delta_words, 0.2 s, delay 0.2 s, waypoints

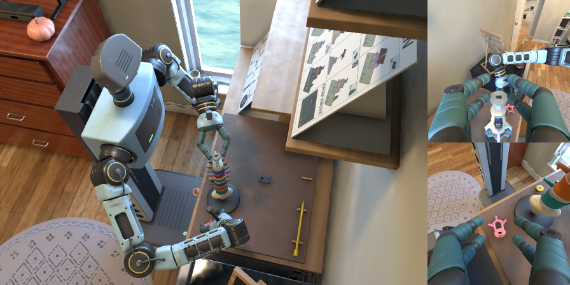R -115 1360 446, -42 81 41, 69 0 72, 49, tips 19 -33 131, 19 32 131, -19 32 131, -19 -32 131. L -80 1084 581, 16 40 -90, -98 0 -17, 26, tips 19 21 131, 19 -21 131, -19 -22 131, -19 23 131. Base. Camera 2257, -7 87 50, 100 8 0

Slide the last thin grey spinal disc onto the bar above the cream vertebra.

R away 1 open 1i500500500m500500500r500500499 L down 3 cw 1 close 1t500499500i500500500m500519493r500478492 B500500500
